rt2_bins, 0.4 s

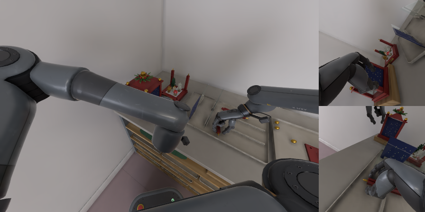R 360 -382 21, -28 15 -95, 58 81 -4, 14, tips 17 25 123, 25 68 125, 6 44 75, -13 40 67. L 456 -85 146, 61 21 -76, -74 48 -46, 17, tips 17 -23 124, 25 -69 125, 6 -44 75, -13 -40 67. Base. Camera 129 -15 517, 68 -13 -72, -18 -98 0

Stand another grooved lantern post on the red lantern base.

0 130 128 128 127 127 108 217 128 128 128 128 128 128 128 128 128 128 128 128 128 128 128 128 128 128 211 128 128 128 128 128 128 128 128 128 128 128 128 128 128 128
